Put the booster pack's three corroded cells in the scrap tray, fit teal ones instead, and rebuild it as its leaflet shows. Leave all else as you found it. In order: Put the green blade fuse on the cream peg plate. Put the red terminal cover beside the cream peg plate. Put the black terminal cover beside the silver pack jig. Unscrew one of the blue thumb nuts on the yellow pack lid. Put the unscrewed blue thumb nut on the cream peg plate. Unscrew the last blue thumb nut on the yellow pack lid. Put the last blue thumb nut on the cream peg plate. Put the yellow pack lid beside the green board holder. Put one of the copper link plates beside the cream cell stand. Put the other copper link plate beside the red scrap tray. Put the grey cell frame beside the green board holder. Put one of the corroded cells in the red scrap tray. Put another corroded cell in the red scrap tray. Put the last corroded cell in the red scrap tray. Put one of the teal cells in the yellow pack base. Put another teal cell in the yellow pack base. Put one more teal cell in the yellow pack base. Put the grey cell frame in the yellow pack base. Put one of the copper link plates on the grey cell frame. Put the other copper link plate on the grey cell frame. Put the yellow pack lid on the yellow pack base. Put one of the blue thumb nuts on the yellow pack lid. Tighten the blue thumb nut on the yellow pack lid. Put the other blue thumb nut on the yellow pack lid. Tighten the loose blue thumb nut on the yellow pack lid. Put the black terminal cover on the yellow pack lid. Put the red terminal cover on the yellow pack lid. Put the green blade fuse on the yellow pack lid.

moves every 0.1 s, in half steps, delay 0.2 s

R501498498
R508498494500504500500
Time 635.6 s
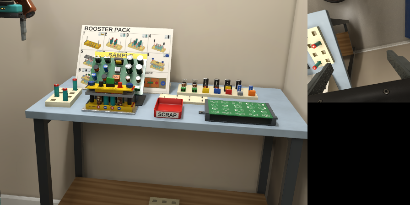C518 R362554605500600500401500511110

R519500491500508500500
R543502484500518500500
R564504476502528501500
R585506468502538501500
R597508464500542500500
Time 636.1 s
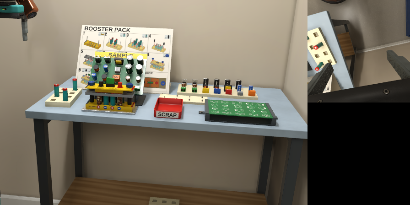C518 R366555604500600500401500517110

R604510462500546500500
R606510462500546500500
R606510462500546500500
R604508462500546500465
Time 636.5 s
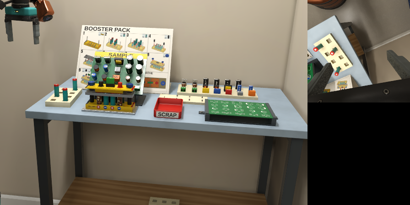C518 R383557598499600500409499541110

R604510462499546497500
R604510462499546497500
R604510462501546498500
R606512462501546498500
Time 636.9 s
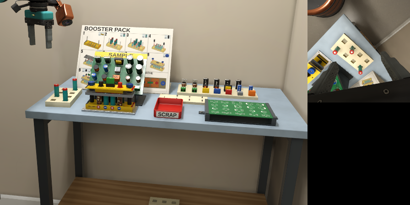C518 R401559592499600500424499564075

R606510462501546498500
R604510462499546497500
R604510462498546499500
R604510462500546500500
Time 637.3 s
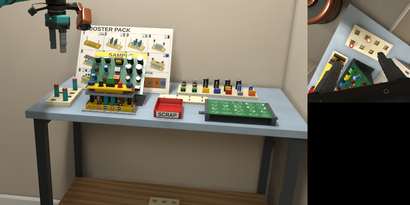C518 R419561586499600500444499583075

R604510462501546498500
R604510462501546498500
R604510462499546497500
R606510464498546499500
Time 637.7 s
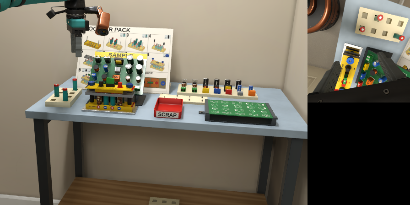C518 R437563580499600501469499595075

R602510463499546497500
R597510465499544497500
R579508468499536497500
R560504477500526500500
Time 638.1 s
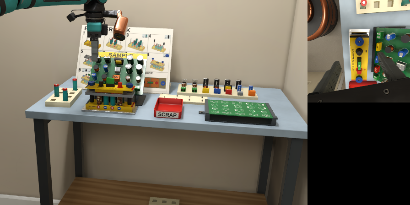C518 R455565574499600500496500600075

R536502486500516500500
hold
hold
hold
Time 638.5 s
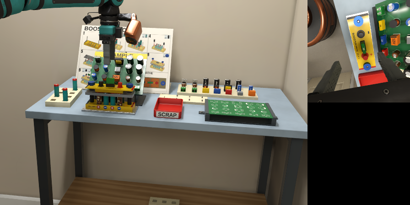C518 R465566570499600500512500599075

hold
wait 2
R497494497
hold
hold
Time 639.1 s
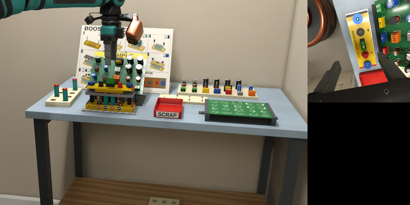C518 R465566570499600500512500599075

hold
R496500499501500498460
R497510501500500494460
R496524507498500487460
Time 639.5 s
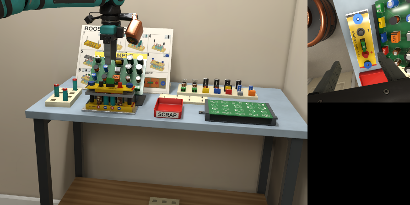C518 R465566570500600500512500599068

R495546515496500478477
R493564521496502472500
R495570517497500476500
R497566510499500483500
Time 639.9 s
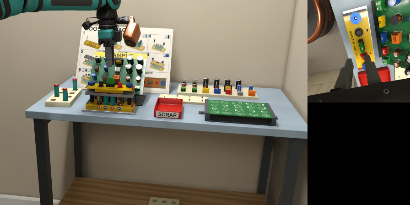C518 R465573573510599499512500599024

R499554504
R500542500
R499524497
R499510497
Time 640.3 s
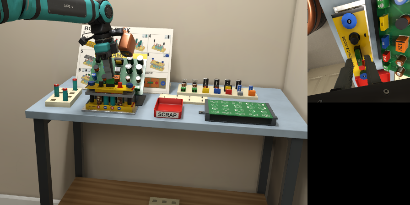C518 R464584574517598498512500599024

hold
hold
R498498499500500500476
hold
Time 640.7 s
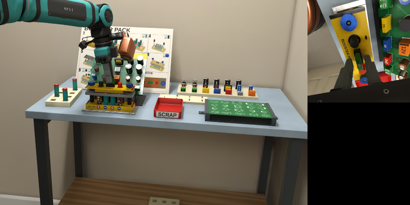C518 R465585574518598498512500599024

hold
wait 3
R499492497
R499488497
R499482497
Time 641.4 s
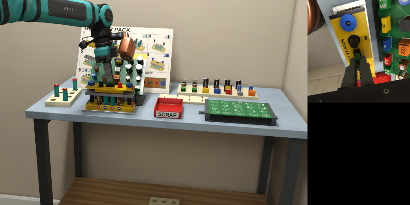C518 R464585574517598498512500599007

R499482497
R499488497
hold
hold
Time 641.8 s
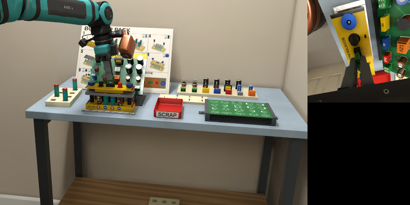C518 R465583574517598498512500599007

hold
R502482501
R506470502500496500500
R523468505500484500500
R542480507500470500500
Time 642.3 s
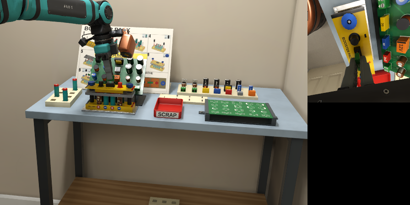C518 R465581574517598498512500599008

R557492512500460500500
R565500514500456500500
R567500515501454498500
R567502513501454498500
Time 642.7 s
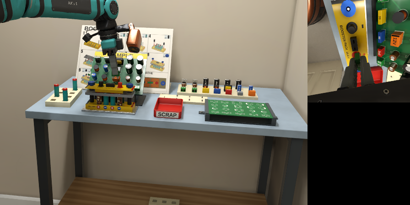C518 R472579576517599501495500600007

R567502513501454498500
R567502515501454498500
R566500517501454498500
R560502521500454500500
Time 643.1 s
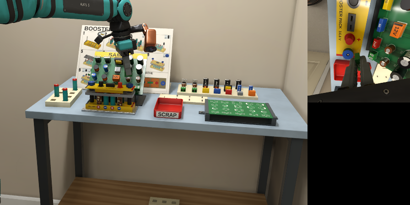C518 R484579579516598505468500595007

R557502526500454500500
R553502531500452500500
R551502537501452498500
R548502542501454498500
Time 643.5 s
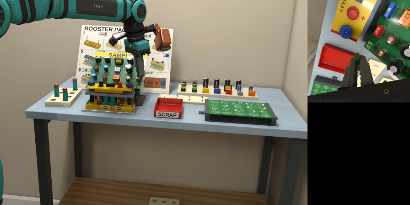C518 R494580583514599509443500582007

R544502547501454498500
R541502551500454500500
R538502554502454501500
R537502556502454501500
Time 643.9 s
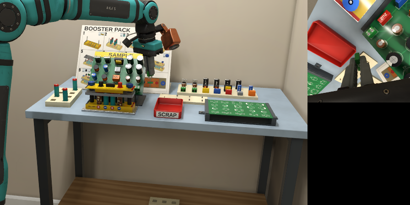C518 R503581591512598513422501563007

R536502558502454501500
R536502558500454500500
R536506558500454500500
R534514553500456500500
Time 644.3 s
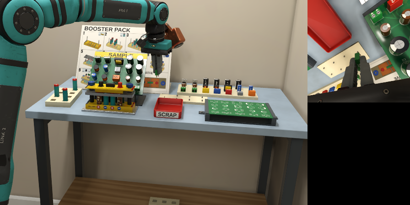C518 R510582600507598516408500539007

R525538539500466500500
R516566524501478498500
R507586511
R501590503
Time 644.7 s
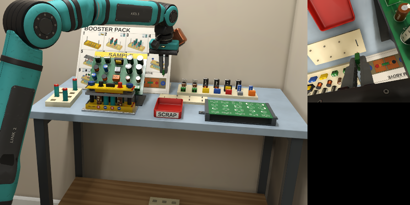C518 R515586609503599517401500516007

R498576499502498501500
R498558499
R498532499
hold
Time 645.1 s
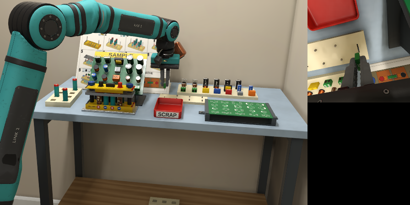C518 R516601610503598517401500513007

hold
hold
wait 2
R499506497
R499514497498502499500
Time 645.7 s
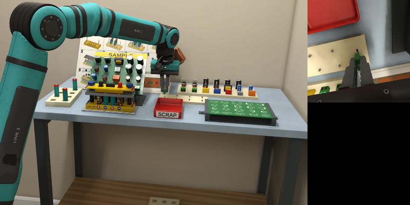C518 R516604610502598518401500512007

R499522497
R499520497
R497514497
hold
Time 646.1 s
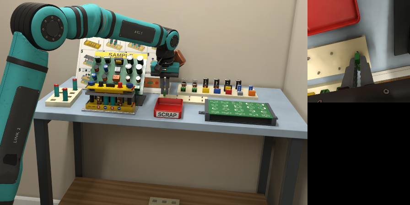C518 R516607610503599517401500513007

hold
R498498499
hold
R498498499500500500516
hold
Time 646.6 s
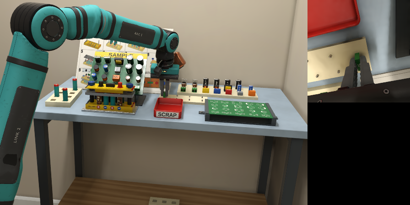C518 R516608610503599517401500513007

hold
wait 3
R498494499
R498480499
R499460497
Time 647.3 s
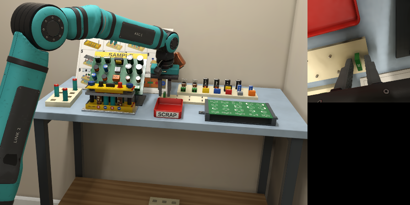C518 R516609610503599517401500513023

R496428492500504500500
R495406484500510500500
R494410465498524499500
R492434447497536501500
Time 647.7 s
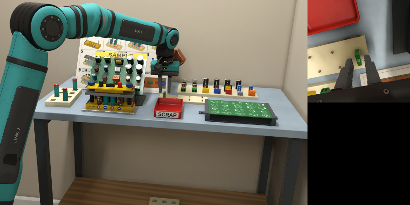C518 R516599609503599517401500515023

R489460434496544501500
R487472433495548503500
R481474435495548503500
R474476442495548503500
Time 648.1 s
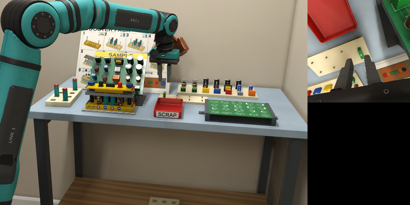C518 R515591601505599514406500534023

R466474447495548503500
R458474453495548503507
R450474459495548503500
R444476464495548503500
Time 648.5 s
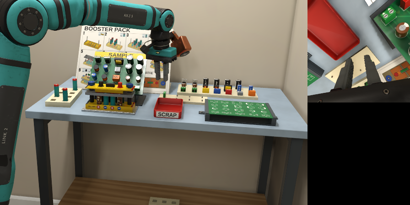C518 R510586591507599509422500563023

R439476468497548503500
R436476469496548505500
R434474471496548505500
R434474471496548505500
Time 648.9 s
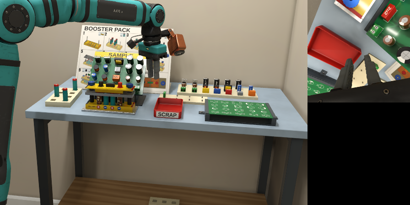C518 R500583585507600505443500582029

R436474471498548506500
R436474471498548506500
R436476471498548506500
R436476471498548506500
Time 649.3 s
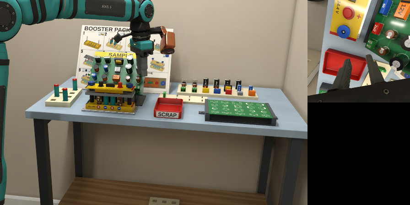C518 R491579581505600502466500594030

R434476471500548506500
R435480473501546504500
R445502476501540504500
R455528482499532504500
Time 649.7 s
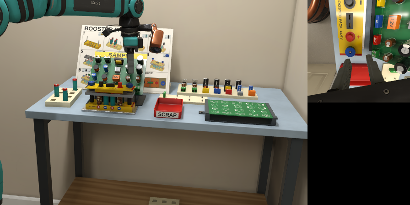C518 R480575576502600500494500600030

R474554488499520504500
R487562494
R495556496
R497546497
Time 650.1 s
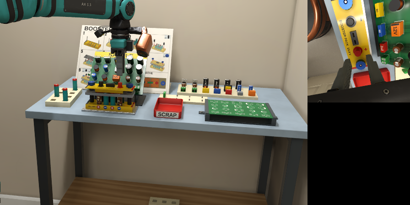C518 R473582573500600500513500599030

R498526499
hold
hold
hold
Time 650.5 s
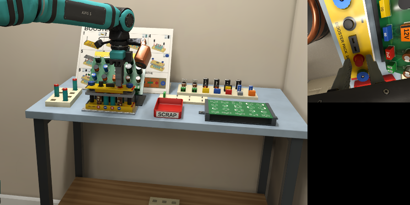C518 R473589573500600500513500599030

R499498497501500498469
hold
hold
hold
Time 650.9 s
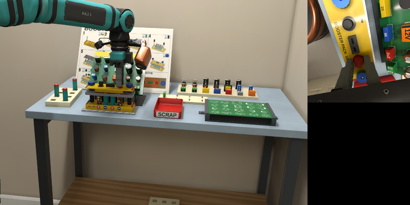C518 R473589573501600500513500599015

hold
hold
R496492499
R496488499
R496482499
R499478497
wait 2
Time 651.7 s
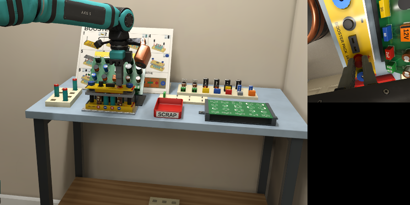C518 R473587573501600500513500599014

hold
R496482499
R498464499
R509438505
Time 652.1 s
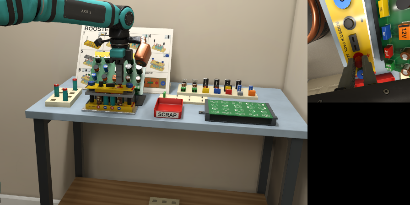C518 R473586573501600500513500599014

R527428513
R558454529
R587494544
R606530556
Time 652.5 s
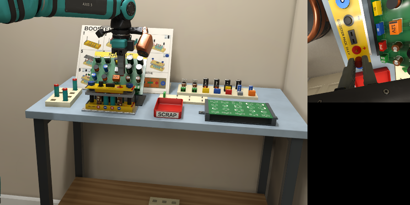C518 R477575575501600500513500599014

R612544558
R612544558
R610544556
R610544558
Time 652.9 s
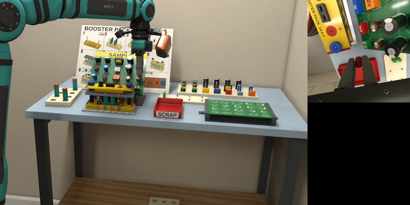C518 R498583587500600499513500599014

R610544558
R610544558
R606546556
R589558545
